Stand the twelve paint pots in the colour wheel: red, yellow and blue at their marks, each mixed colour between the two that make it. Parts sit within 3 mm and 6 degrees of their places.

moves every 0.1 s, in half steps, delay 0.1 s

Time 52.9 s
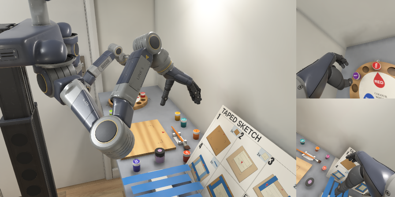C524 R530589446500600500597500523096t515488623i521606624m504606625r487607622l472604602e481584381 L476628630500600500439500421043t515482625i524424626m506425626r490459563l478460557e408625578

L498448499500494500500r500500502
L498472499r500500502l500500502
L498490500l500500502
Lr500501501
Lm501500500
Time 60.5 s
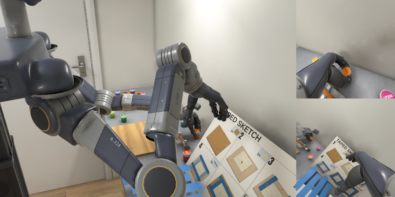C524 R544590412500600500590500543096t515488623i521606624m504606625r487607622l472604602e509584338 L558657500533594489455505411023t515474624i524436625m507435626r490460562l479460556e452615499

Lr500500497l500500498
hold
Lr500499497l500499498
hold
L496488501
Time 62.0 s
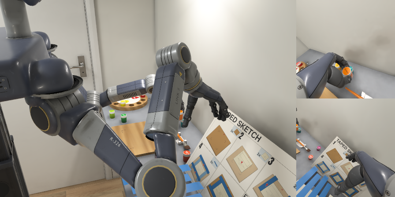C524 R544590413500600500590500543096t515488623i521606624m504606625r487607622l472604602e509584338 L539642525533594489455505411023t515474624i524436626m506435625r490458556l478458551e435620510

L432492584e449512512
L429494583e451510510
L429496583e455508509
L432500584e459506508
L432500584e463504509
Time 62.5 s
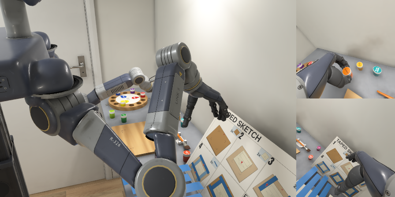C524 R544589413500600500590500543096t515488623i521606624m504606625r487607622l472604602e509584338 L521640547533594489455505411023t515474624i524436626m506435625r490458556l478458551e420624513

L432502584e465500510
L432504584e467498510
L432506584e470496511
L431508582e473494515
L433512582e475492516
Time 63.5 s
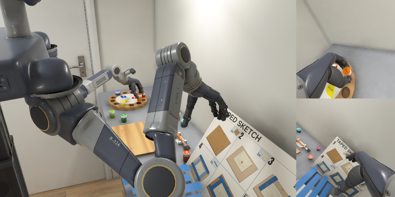C524 R544589413500600500590500543096t515488623i521606624m504606625r487607622l472604602e509584338 L488647589533594488455505411023t515474624i524436626m506435625r490458556l478458551e405622519

hold
hold
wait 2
Li498509497r500499500
L501498498
hold
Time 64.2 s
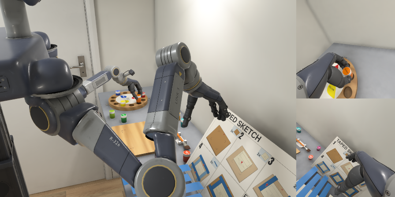C524 R544589413500600500590500543096t515488623i521606624m504606625r487607622l472604602e509584338 L487649590533594489455505411023t515474624i524436625m506436625r490457556l478458551e405622519

L500498498
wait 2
L498504499
L498508499
L498514499
L498518499
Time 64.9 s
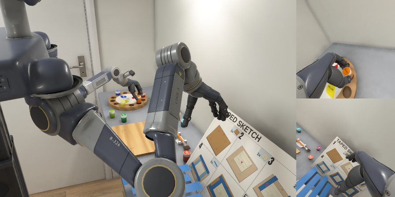C524 R544589413500600500590500543096t515488623i521606624m504606625r487607622l472604602e509584338 L487650590533594489455505411023t515474624i523436625m506436625r490457556l478458551e405623518

L500522498
L500520498
L498512499
hold
hold
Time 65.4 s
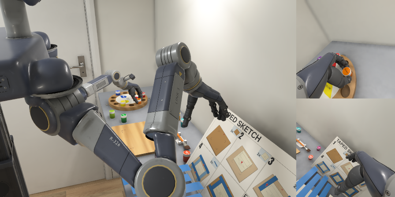C524 R544589413500600500590500543096t515488623i521606624m504606625r487607622l472604602e509584338 L487655590533594488455505411023t515474624i523436625m506436625r490457556l478458551e405624517

L498498499500498500500t500489497i499506498m500505498
Lt500496499i500502499m500502499
L500498498500498500500t500501500i500499500m500499500
L500496498t500502500i500498500m500498500
L498478499t500503500i500497500m500497500
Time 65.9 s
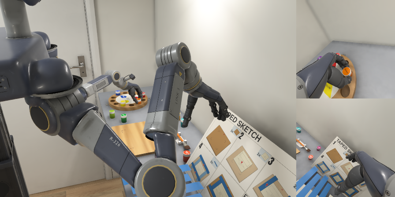C524 R544589413500600500590500543096t515488623i521606624m504606625r487607622l472604602e509584338 L487655590533594489456505410025t515475624i524435625m506435625r490457556l478458551e405624517

L497458495502502501500t500504500i500496500m500496500
L490446476503502505500t500506500i500491500m500491500r500502503l500502504
L480444451502502510500t500504500r500503504l500501503
L473452430503500514500r500502507l501502505
L469466415504500517500l500500503e485518471
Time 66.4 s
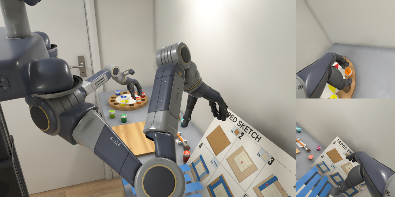C524 R544589413500600500590500543096t515488623i521606624m504606625r487607622l472604602e509584338 L484643583528595491455505411042t515482624i524425625m507425625r490460560l478459554e403625514

L465480408505500519500r500500504l500500503e485522463
L463490406507500519500l500500502e490524457
L465500406505502521500r500500502e492524450
L465506406505502521500l501500501e495522444
L466518411505500519500l501500501e494524433
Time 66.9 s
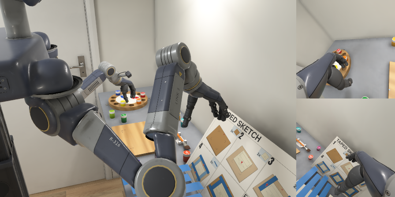C524 R544589413500600500590500543096t515488623i521606624m504606625r487607622l472604602e509584338 L475640559511599497455502411043t515482624i524424625m507424625r490460565l478460558e400632501

L471528421504500517500
L478532444503500512500l500501501
L488532468501500506500
L495520487
L498508499499502502500
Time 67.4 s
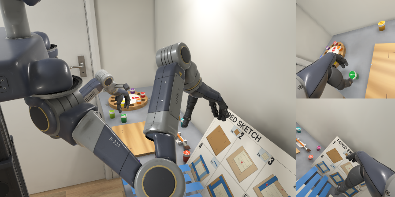C524 R544589412500600500590500543096t515488623i521606624m504606625r487607622l472604602e509584338 L469647543501600500455501411043t515482624i524424625m507424625r490460566l478461559e399636485

hold
L498500500500500500500
hold
hold
hold
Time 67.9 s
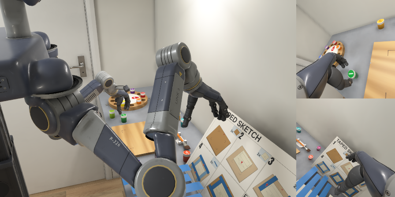C524 R544589413500600500590500543096t515488623i521606624m504606625r487607622l472604602e509584338 L469647544500600500454500411043t515482624i524424625m507424625r490460566l478461559e399636485

hold
L496500501
hold
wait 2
L498512500
L498524500
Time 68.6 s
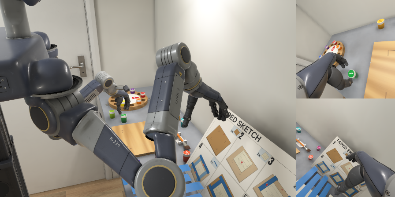C524 R544589413500600500590500543096t515488623i521606624m504606625r487607622l472604602e509584338 L469647544500600500454500411043t515482624i524424625m507424625r490460566l478461559e399636484

L498532500
L498532499t500496500i500504500m500504500
L496526499t500495500i500505500m500505500
L496516501t500495500i500505500m500505500
L498506500t500496500i500505500m500505500
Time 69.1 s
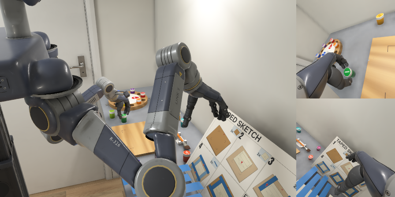C524 R544590413500600500590500543096t515488623i521606624m504606625r487607622l472604602e509584338 L469655544500600500454500411035t515478624i524428625m506428625r490460566l478461559e400637477

Lt500496500i500505500m500505500
Lt500496500i500505500m500505500
L498500500t500496500i500505500m500505500
Lt500501500i500499500m500505500
Lt500496499i500502499m500501499
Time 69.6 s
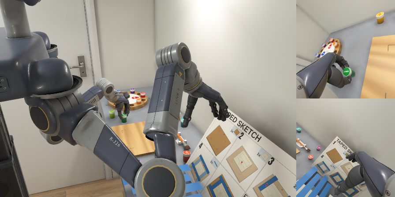C524 R544589413500600500590500543096t515488623i521606624m504606625r487607622l472604602e509584338 L469656544500600500454500411026t515475625i524434626m506435626r490460566l478461559e400637477

L498496500t501490498i499504499m500503499r500500498l501500498
L497478503t501485497i499506499m500504498r500500497
L493456514t501489498i499505499r500500497l501499497
L481444542i499507499m499506498r500500497
L469444569r500500497l501500498e490482593
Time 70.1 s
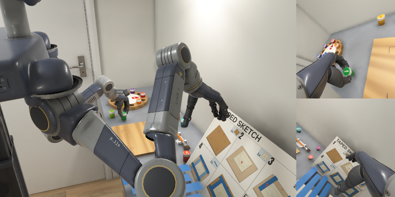C524 R544590413500600500590500543096t515488623i521606624m504606625r487607622l472604602e509584338 L468650546500600500454500411024t515473624i524434626m507435625r490460563l479460557e399636486

L462454589t501489497i499507498r500500497l500500498
L459470596t501488497r500500497l500500498
L460480598500500500500r500499497l500500498
L458488601t501486497r500499497l500499498
L456496601t501485496i499507498m500506497l500499498
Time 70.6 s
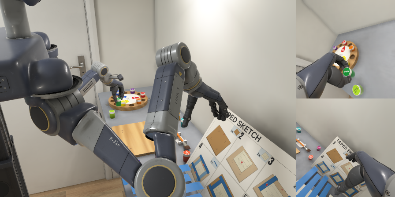C524 R544589413500600500590500543096t515488623i521606624m504606625r487607622l472604602e509584338 L458641571500600500454500411024t515474624i524435625m506436625r490460559l479460553e396630506

L458504601r500499498e484470551
L459514596i499508498l500499499
L462524589r500499499
L474530562
L486532534
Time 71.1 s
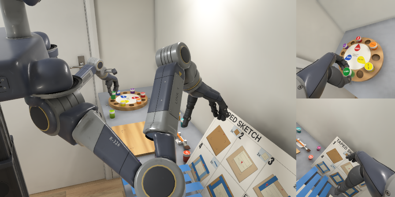C524 R544589413500600500590500543096t515488623i521606624m504606625r487607622l472604602e509584338 L448643595500600499454499411023t515473624i524435625m506435625r490458556l478459551e393624516

L493520512r499498499
hold
hold
L500500498
hold
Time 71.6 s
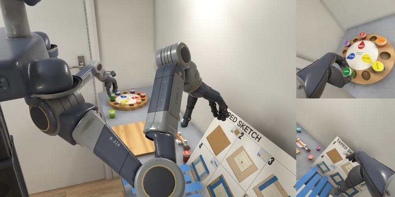C524 R544589413500600500590500543096t515488623i521606624m504606625r487607622l472604602e509584338 L446648600500600500454500411023t515473624i524435626m506435625r490457556l478458551e393623516

hold
L500500498
L500502498
L500506498
L500512498
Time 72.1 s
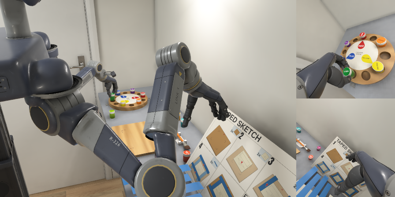C524 R544589413500600500590500543096t515488623i521606624m504606625r487607622l472604602e509584338 L447649600500600500454500411023t515473624i524435626m506435625r490457556l478458551e393623516

L498518499
L497522497
L496526499
L498514500
hold
